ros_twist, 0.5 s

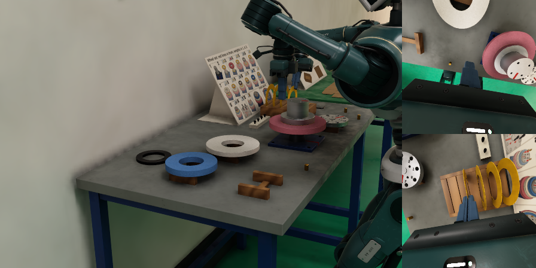R 488 -493 120, 1 42 -91, 100 -1 1, 0. L 355 21 211, 0 0 -100, 0 -100 0, 0. Base. Camera -205 1558 620, 47 -83 -31, -88 -48 -3

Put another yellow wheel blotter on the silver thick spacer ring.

right_twist: {linear: {x: -0.006, y: 0.011, z: 0.102}, angular: {x: 0.03, y: 0.05, z: -0.03}}
right_gripper: {position: 0.000}
left_twist: {linear: {x: 0.000, y: 0.000, z: 0.000}, angular: {x: 0.00, y: 0.00, z: 0.00}}
left_gripper: {position: 0.000}
cmd_vel: {linear: {x: 0.000, y: 0.000}, angular: {z: 0.000}}
